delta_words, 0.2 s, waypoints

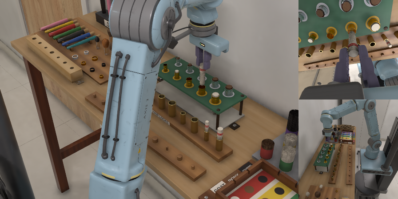R 110 594 954, 0 100 0, 62 0 -78, 16. Base. Camera 765, -3 60 80, 100 5 0

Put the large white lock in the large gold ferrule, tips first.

R near 1 tipaway 0 close 4
